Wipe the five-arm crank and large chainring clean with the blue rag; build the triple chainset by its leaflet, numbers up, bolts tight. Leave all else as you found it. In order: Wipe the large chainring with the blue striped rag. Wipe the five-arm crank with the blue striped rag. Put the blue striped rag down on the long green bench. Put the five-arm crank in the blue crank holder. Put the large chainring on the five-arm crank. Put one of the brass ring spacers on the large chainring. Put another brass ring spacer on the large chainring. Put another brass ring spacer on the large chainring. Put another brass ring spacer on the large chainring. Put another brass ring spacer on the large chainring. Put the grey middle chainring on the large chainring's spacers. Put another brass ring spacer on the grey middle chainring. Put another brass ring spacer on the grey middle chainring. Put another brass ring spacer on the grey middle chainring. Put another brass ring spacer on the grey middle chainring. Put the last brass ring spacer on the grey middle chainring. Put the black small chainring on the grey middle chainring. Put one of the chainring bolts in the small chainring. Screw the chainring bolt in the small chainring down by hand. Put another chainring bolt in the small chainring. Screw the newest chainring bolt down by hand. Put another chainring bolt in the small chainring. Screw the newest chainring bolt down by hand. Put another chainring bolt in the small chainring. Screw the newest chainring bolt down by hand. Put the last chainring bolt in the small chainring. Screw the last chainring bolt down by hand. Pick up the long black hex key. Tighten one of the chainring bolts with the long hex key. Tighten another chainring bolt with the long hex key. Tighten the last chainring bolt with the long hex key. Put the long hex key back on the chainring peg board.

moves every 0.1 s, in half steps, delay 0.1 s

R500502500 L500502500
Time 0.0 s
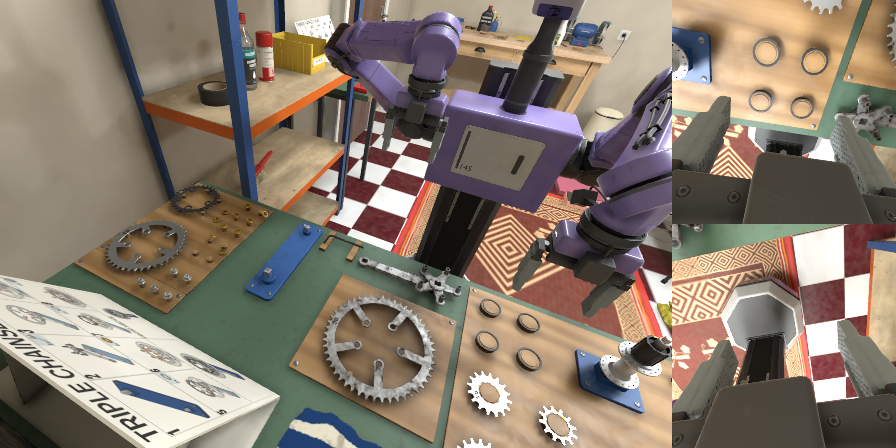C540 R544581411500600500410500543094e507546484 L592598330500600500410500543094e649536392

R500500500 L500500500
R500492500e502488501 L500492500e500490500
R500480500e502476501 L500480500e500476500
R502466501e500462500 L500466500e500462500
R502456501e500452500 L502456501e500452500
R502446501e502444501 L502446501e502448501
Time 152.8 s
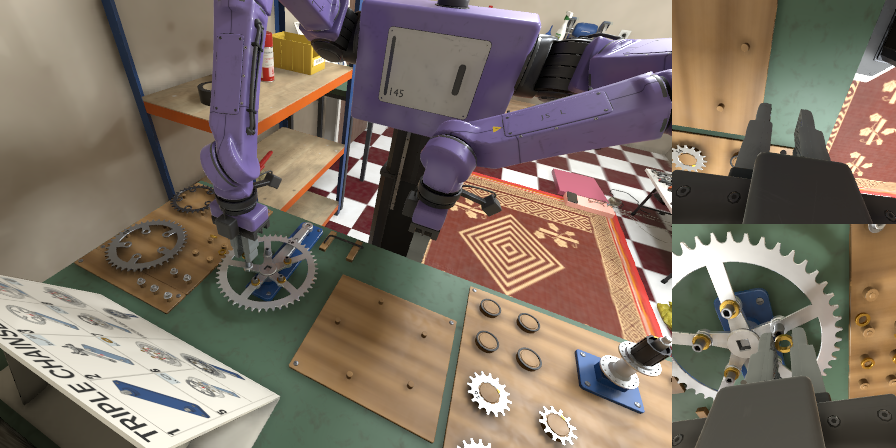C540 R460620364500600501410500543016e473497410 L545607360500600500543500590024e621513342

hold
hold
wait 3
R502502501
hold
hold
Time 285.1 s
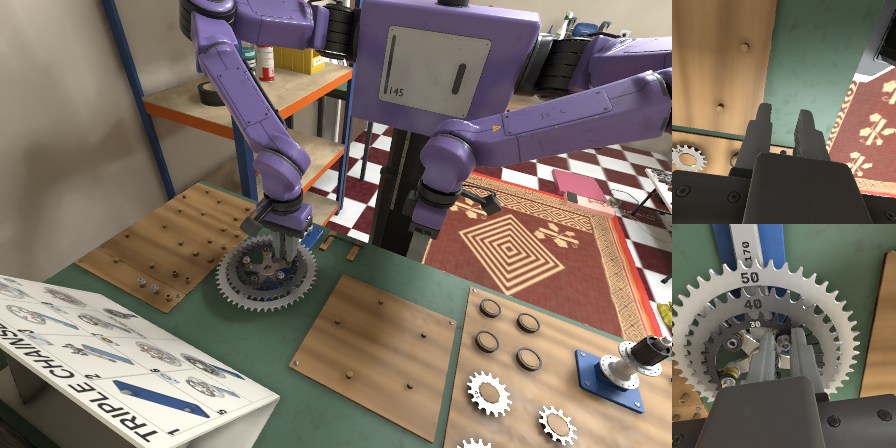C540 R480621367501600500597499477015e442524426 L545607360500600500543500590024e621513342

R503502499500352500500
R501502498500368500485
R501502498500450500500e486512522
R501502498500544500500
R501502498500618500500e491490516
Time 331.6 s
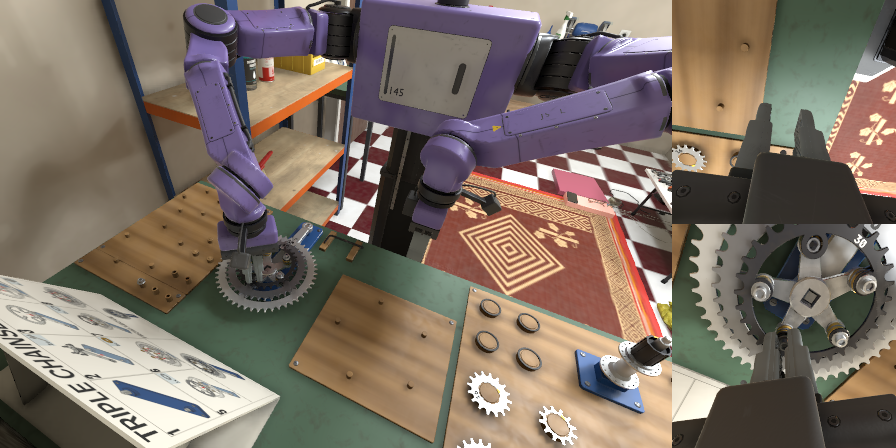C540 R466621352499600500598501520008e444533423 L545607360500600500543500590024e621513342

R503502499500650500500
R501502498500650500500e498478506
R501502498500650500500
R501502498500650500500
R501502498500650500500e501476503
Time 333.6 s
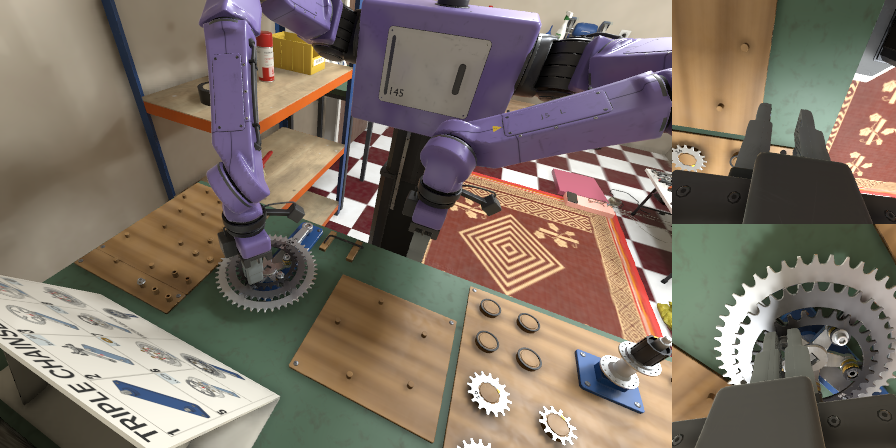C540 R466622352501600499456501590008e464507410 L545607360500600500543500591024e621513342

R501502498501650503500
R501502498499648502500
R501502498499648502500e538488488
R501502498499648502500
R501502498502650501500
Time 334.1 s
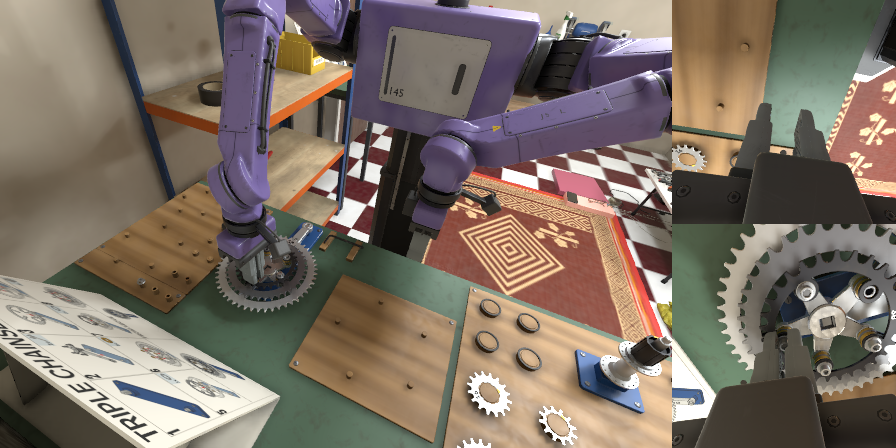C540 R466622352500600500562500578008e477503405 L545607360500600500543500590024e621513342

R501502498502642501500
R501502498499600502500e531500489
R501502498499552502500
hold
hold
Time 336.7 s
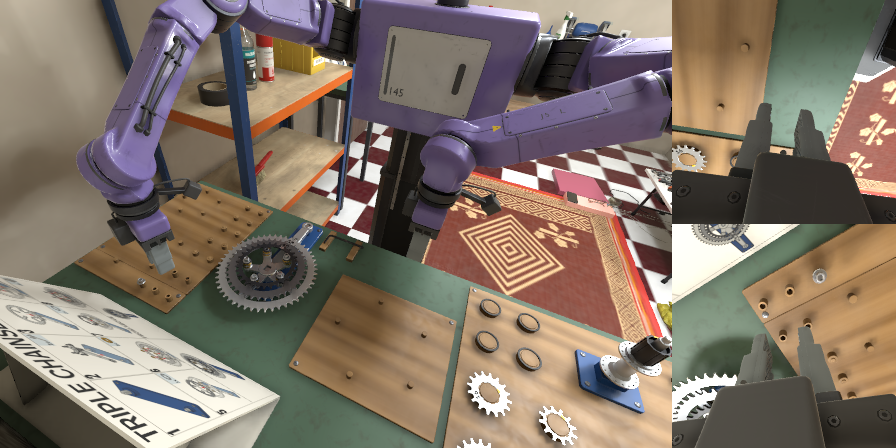C540 R421617353500600499420501561027e449516419 L545607360499600500543500590024e621513342

R425530503500368500500
R449550502500376500500
R473564502499390502500
R496552500499426502500
R504528500499462502500
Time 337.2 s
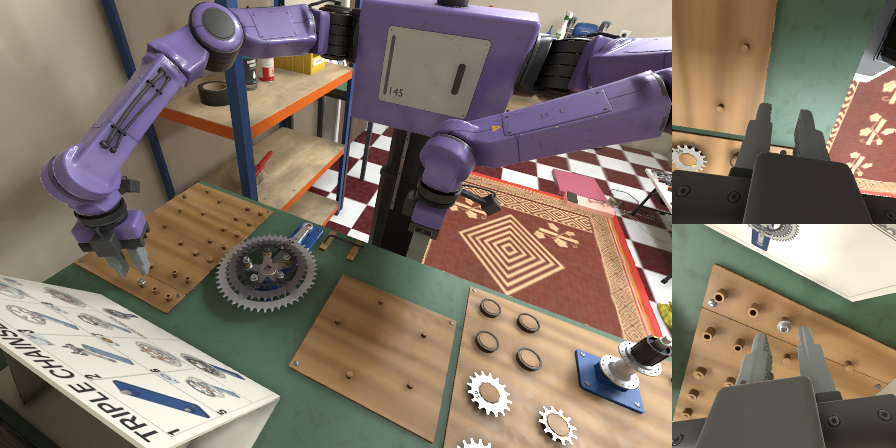C540 R408625354501600500404501474027e446533420 L545607360500600500543500590024e621513342

hold
hold
hold
R504502500
hold
R504506500
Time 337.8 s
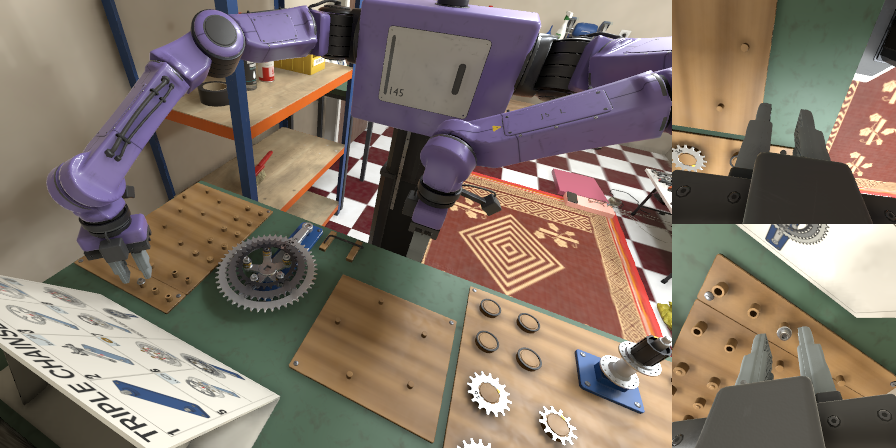C540 R408627354501600500407501464027e446535419 L545607360500600500543500590024e621513342

R504512502
R504520502499500502500
R504522502
R504518500
hold
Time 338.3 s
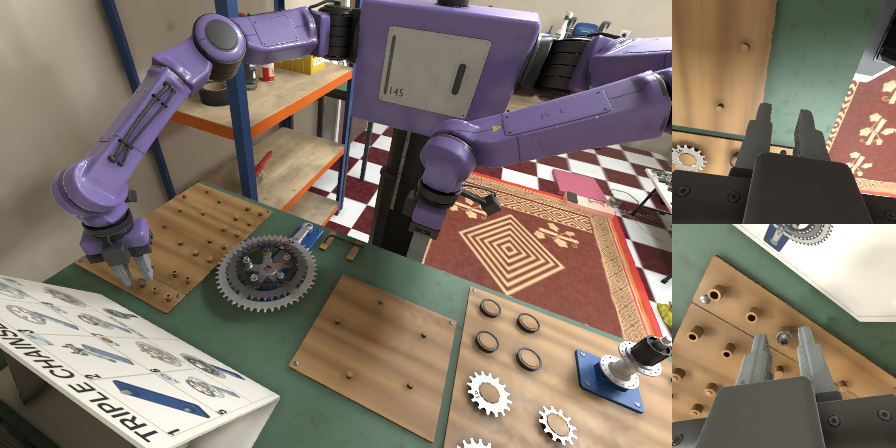C540 R408630354500600500407500464027e447537419 L545607360500600500543500590024e621513342

R504504500500500500473
hold
R504500502
hold
R504488502500490500500
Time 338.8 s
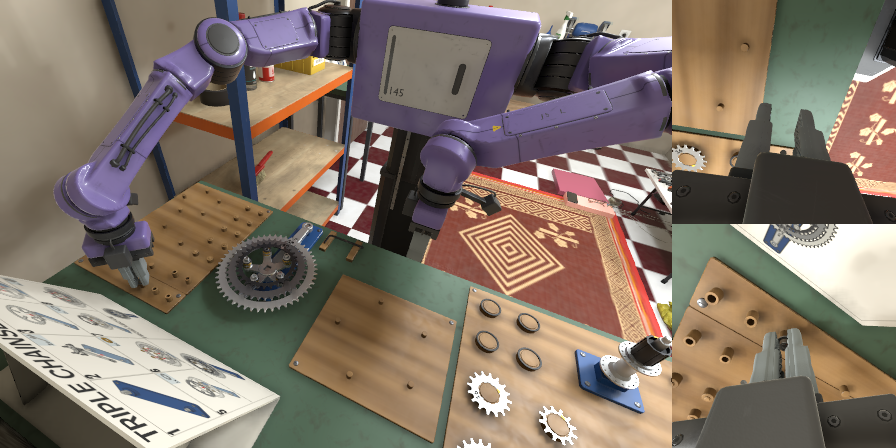C540 R408631354500600500407500464009e447538418 L545607360500600500543500590024e621513342

R504464502500472500500
R508436501500440500500
R516414504500404500500e468456545
R537420511500376500500e463454556
R566444519500362500500
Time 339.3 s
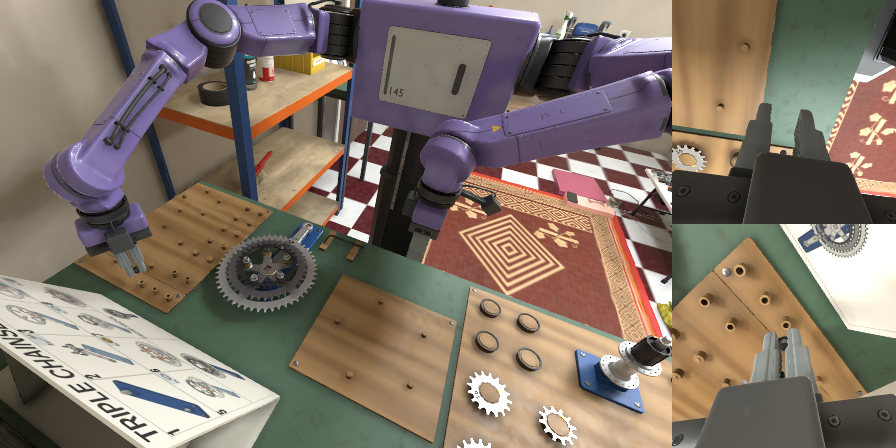C540 R409621354500600500427500431009e445532422 L545607360500600500543500591024e621513342

R590474528500356500500
R606492532500354500500
R610500532501354498500e473496554
R612502533503354499500e476504551
R610502532503356499500e479510543
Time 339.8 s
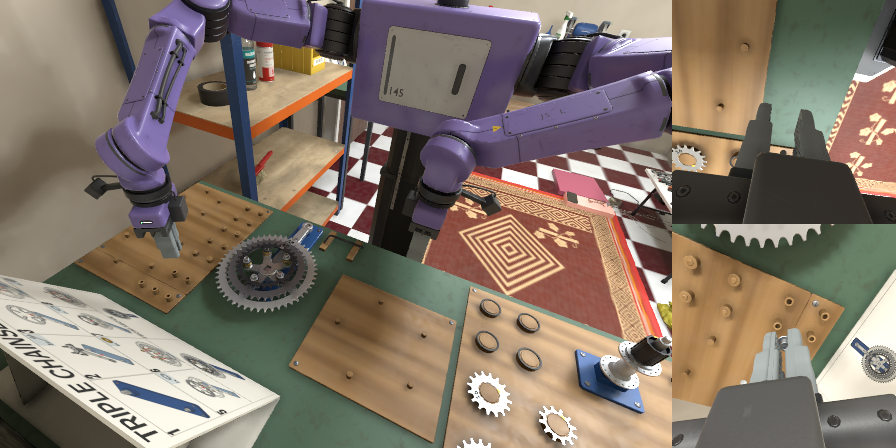C540 R428615360500600499526499403009e438523433 L545607360500600500543500591024e621513342

R610502532500356500500e482512538
R610502532501356498500e484510537
R610502532501354498500e487512531
R610502532501354498500e489512526
R609502531500356500500e490518519
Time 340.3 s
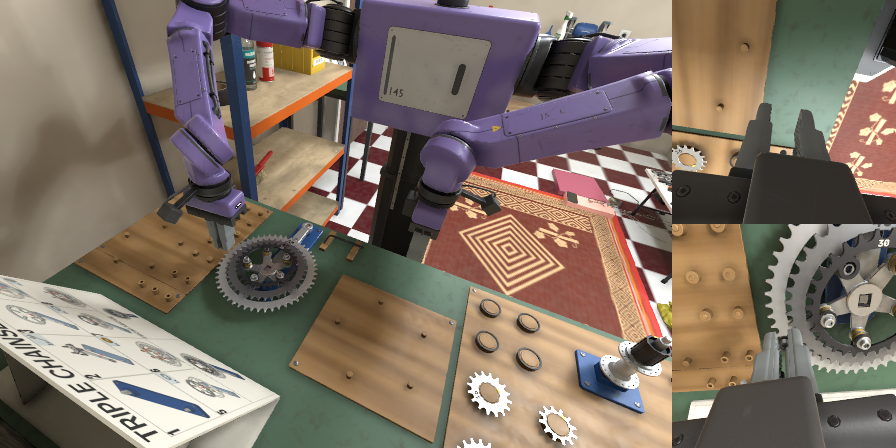C540 R452615367500600500598500478009e436524439 L545607360500600500543500591024e621513342

R597508528500370500500
R576518521500390500500
R550522515501424498500
R527516507501458498500
hold
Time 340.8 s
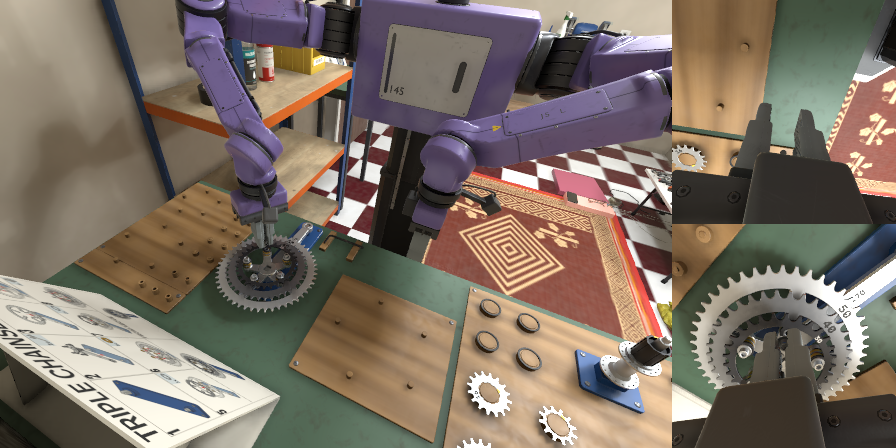C540 R468618372500600500582500558009e436526438 L545607360500600500543500590024e620513341

hold
hold
R501506498
R499512497499500502500
R499516497
R501516498
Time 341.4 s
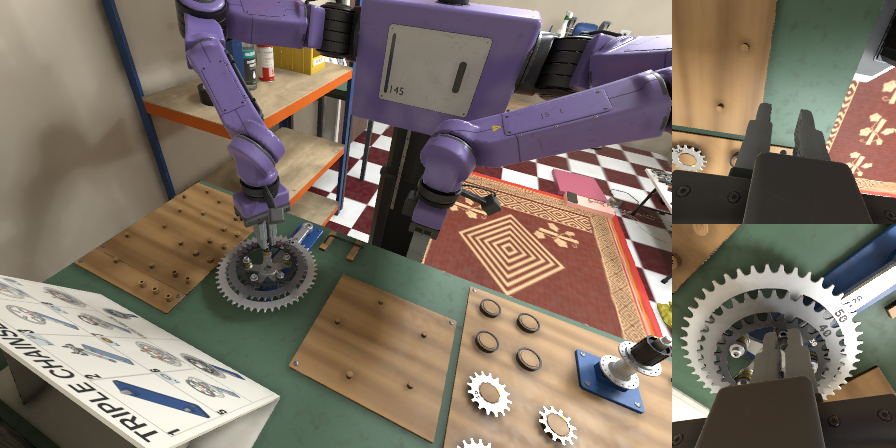C540 R469619373501600500579499561009e436527437 L545607360500600500543500590024e620513342

hold
R503506499
hold
hold
R501504498500550500500e492504518
R501504498500600500500
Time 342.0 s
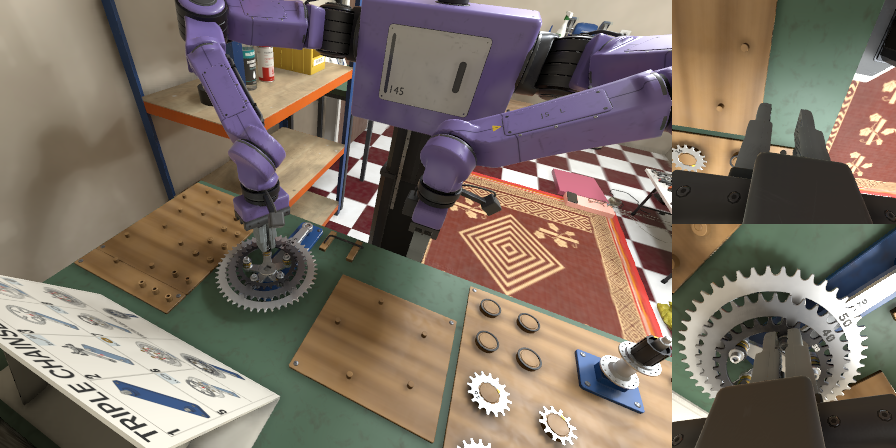C540 R469620372500600500579500561009e436528437 L545607360500600500543500590024e620513342

R501504498500640500500
R501504498502648501500e499484508
R501504498502650501500
R501504498502648501500e498488510
R501504498501650503500
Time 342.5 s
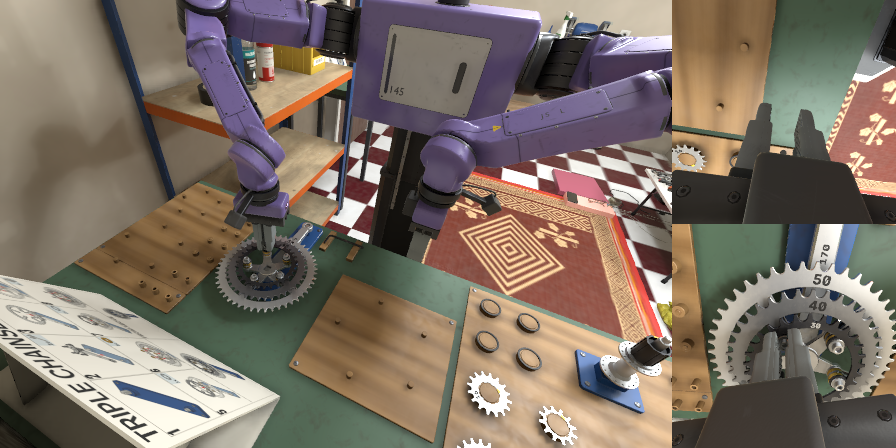C540 R469620373500600500597500476009e437524435 L545607360500600500543500591024e620513342

R501504498501650503500
R501504498501650503500e503478503
R500504500500650500500
R500504500500650500500e501482509
R500504500500650500500
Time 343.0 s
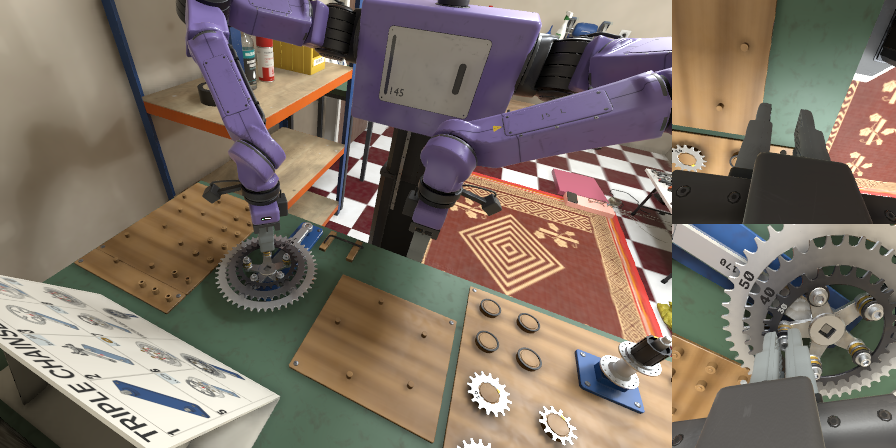C540 R469621372500600500521500402009e440519433 L545607360500600500543500591024e621513342

R500504500502648501500e506476501
R500504500502648501500
R500504500502650501500e509474499
R500504500502650501500
R502504501502650501500e512472497
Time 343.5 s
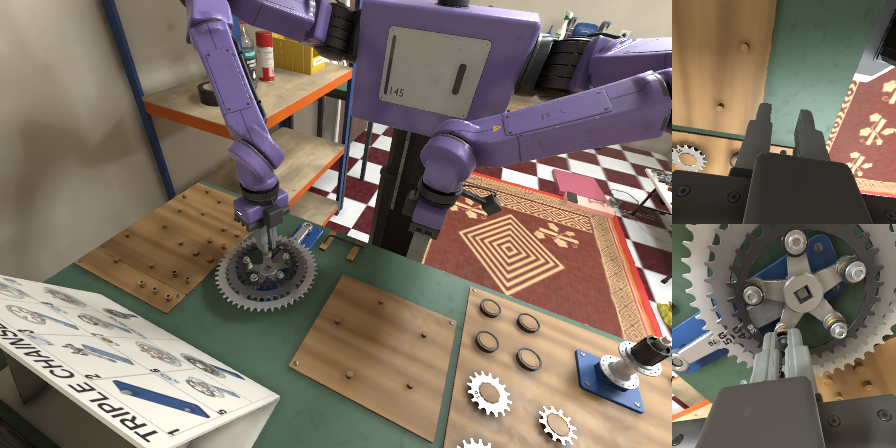C540 R469621372501600499421500438009e443512429 L545607360500600500543500590024e621513342

R502504501500650500500
R502504501500650500500
R502504501500650500500e527464488
R502504501502648501500
R502504501502648501500
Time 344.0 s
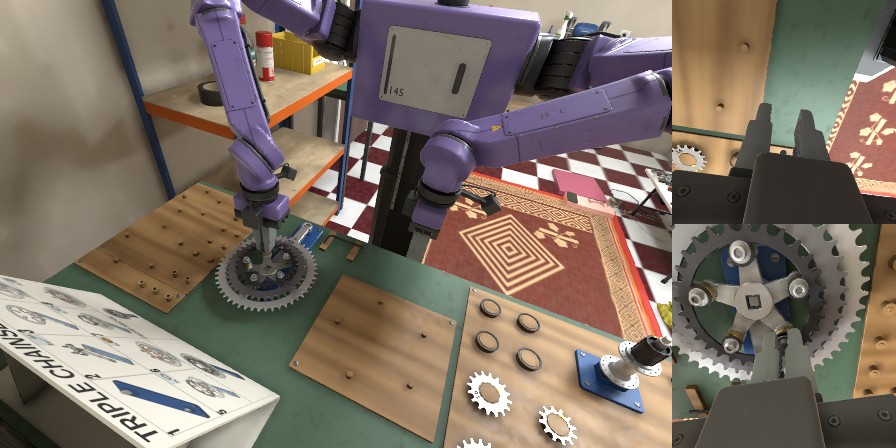C540 R469621372500600499410501544009e451504424 L545607360500600500543500590024e620513342

R502504501501648498500e541468480
R502504501500650500500e540472482
R502504501500650500500
R502504501502650501500
R502504501502650501500e548482479
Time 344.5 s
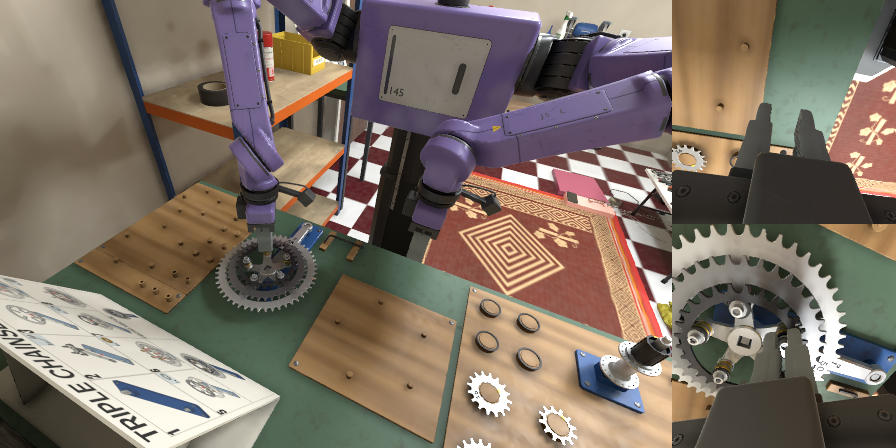C540 R469621372500600499500501600009e462496418 L545607360500600500543500590024e621513342

R502504501502650501500
R502504501502648501500e564486473
R502504501500640500500e579488466
R503502499499598502500
R501502498501552503500
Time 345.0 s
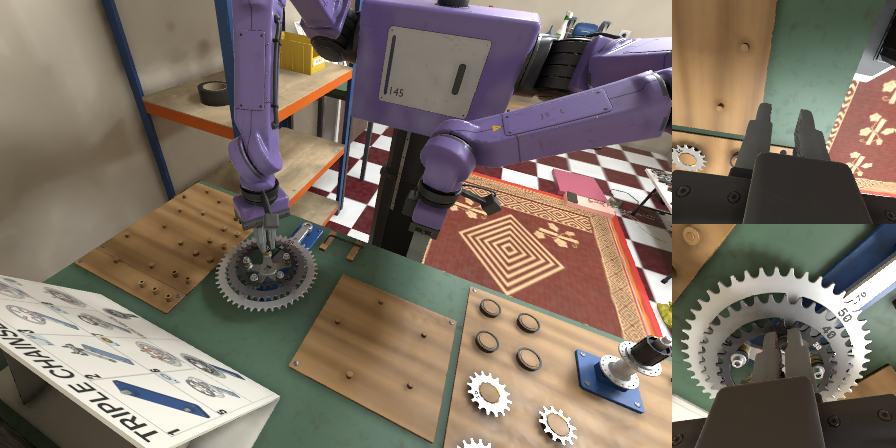C540 R469621373501600500589499545008e478492411 L545607360500600500543500590024e621513342

R501502498501516503500
hold
hold
R501502498500450500510 L485510520
R501502498500400500507 L468518545
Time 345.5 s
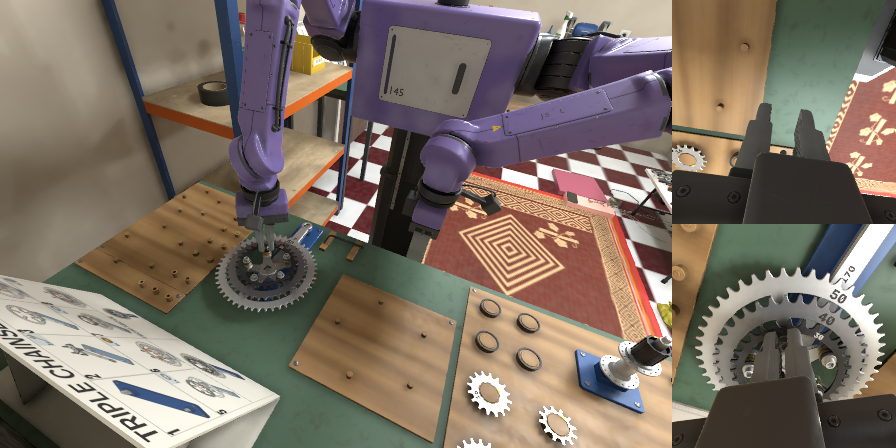C540 R469621373500600500597500523008e485492409 L545607360500600500543500590024e621513342

R501502498500360500500 L445528574e377500504
R501504498500352500500 L431532590e358508511
R500502500500350500500 L423536600e348516520
R503502499500350500500e417516536 L424540602e349524529
R503502499500350500500 L429550596e356534537
